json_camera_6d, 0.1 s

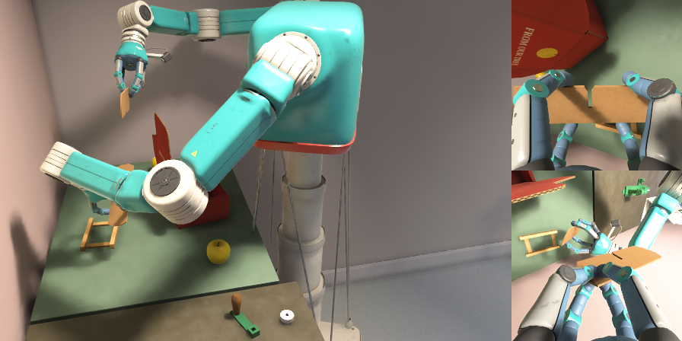R -316 -195 1119, -1 97 -26, -58 -22 -79, 1, tips 0 -7 122, 7 0 123, 0 8 123, -7 0 123. L -338 67 1123, 29 38 88, 66 58 -47, 79, tips 0 47 123, 45 0 123, 0 -45 123, -46 0 123. Base. Camera 733, 0 -89 -46
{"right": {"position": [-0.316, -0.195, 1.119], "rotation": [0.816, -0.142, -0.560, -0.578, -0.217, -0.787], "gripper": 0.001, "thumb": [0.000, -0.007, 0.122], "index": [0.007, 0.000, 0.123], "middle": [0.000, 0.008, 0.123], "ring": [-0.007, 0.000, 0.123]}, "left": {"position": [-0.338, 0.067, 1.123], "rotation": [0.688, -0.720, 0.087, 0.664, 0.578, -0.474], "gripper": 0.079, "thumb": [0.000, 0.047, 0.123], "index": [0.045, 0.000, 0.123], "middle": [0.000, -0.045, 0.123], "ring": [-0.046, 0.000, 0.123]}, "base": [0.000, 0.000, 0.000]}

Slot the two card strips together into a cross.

{"right": {"position": [-0.316, -0.195, 1.119], "rotation": [0.816, -0.142, -0.561, -0.578, -0.217, -0.787], "gripper": 0.000, "thumb": [0.000, 0.012, 0.109], "index": [-0.022, 0.000, 0.097], "middle": [-0.001, -0.023, 0.096], "ring": [0.022, 0.000, 0.100]}, "left": {"position": [-0.332, 0.050, 1.105], "rotation": [0.504, -0.859, 0.086, 0.821, 0.446, -0.357], "gripper": 0.064, "thumb": [0.000, 0.045, 0.123], "index": [0.042, 0.003, 0.123], "middle": [0.000, -0.042, 0.123], "ring": [-0.042, 0.003, 0.123]}, "base": [0.000, 0.000, 0.000]}
